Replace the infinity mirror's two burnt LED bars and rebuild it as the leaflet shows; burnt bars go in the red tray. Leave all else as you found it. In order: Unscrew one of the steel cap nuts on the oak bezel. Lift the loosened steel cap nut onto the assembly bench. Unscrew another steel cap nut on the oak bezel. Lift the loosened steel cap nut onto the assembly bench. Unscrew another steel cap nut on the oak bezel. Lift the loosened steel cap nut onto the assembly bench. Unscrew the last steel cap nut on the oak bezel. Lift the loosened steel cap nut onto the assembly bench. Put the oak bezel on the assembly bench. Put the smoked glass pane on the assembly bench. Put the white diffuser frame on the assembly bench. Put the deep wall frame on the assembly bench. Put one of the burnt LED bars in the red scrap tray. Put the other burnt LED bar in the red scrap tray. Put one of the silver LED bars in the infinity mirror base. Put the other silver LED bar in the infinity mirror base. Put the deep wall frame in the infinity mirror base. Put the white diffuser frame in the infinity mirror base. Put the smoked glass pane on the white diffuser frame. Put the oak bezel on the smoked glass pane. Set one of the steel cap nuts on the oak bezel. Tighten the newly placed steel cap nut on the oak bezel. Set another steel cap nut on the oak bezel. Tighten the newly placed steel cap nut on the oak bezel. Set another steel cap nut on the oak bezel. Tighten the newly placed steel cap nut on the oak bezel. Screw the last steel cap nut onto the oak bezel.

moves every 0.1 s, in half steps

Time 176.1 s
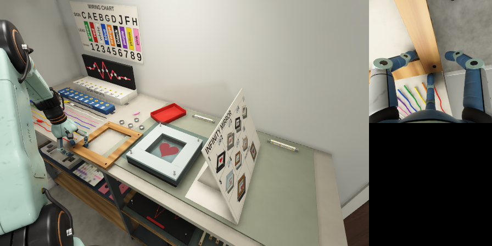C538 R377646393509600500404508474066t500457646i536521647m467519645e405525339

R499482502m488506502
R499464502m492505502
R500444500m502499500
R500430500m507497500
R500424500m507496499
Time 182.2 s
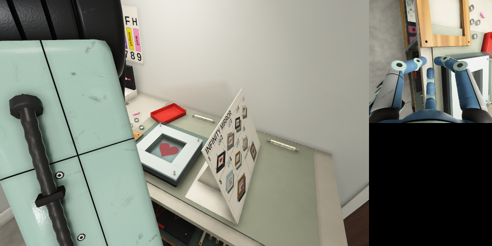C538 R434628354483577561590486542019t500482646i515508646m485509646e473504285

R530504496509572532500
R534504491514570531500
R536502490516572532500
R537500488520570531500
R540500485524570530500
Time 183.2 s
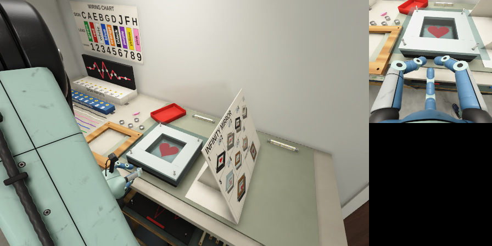C538 R459629345539547579567544441019t500482646i515509646m485509646e454514290

R531524509507516498500
R519518512
hold
hold
hold
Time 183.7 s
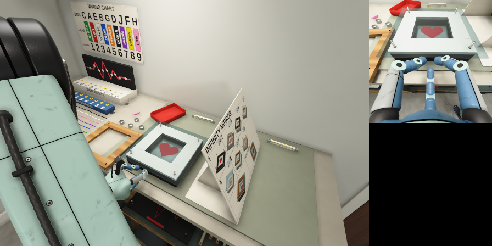C538 R462631346543545578565544438019t500482646i515509646m485509646e451518294

hold
hold
R498500501
hold
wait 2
R510504507
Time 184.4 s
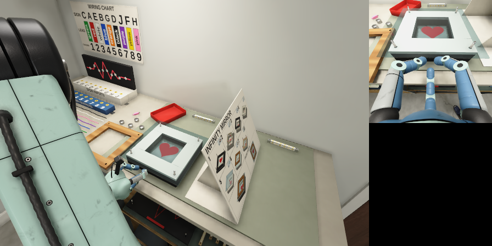C538 R462631347543545578565544438019t500482646i515509646m485509646e451518294

R521508514
R522508519
R517504522
R514500525
R514496523
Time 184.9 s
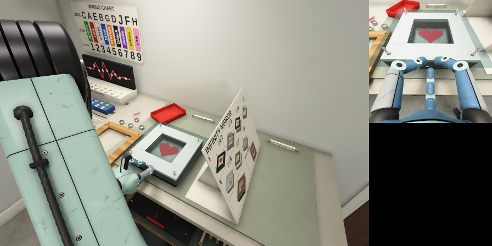C538 R467633353543545578565544438019t500482646i515509646m485509646e454519298

R510486515505500497500
R504474507512500495500
R499466502514500494500
R500460500515500492500
R500458500515500490500m505496498
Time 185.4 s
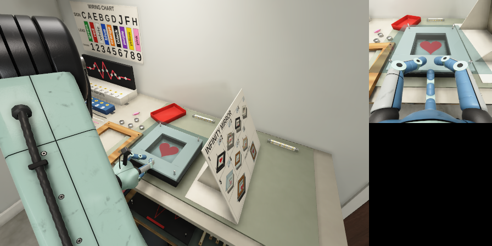C538 R468624354545535582568547443023t500482646i515509646m479512648e455518297

R499460502517500491500m507495498
R502462507517500491500m508495497
R505466510517500491500
R512482522512500495500m507495497
R519502535505500497500m506496498
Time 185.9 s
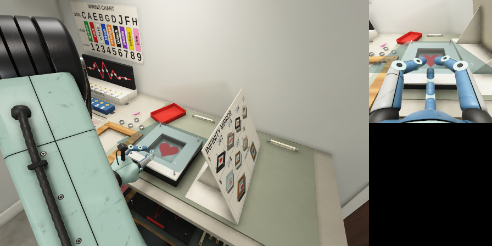C538 R470616358547521586571549449019t500482646i515509646m485509646e455518297

R522510540502500499500m505497499
R522512538502500499500
R521512535502500499500
R519512533505500497500m503498499
R518510530510500495500
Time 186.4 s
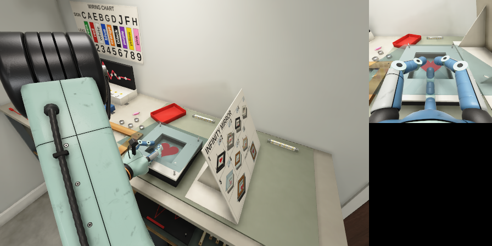C538 R475619367548517586572549450018t500482646i515509646m485508646e458523305

R515510525514500494500m503499499
R508506515510500495500
Rm502499499
hold
hold
Rt500504500i497498500m502499499
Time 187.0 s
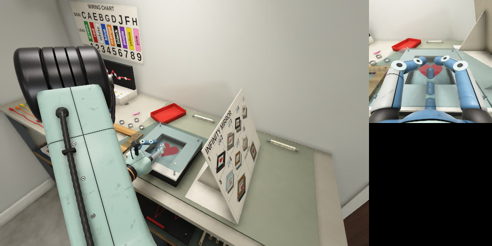C538 R477620370549511587573550453019t500482646i515509646m484509646e457529310

Rm501500500
Rt500505500i496498500m500500501
Rt500504500i496498500m501500500
Rt500503498i496498498m506497497
Rt500512493i484491490m520488489
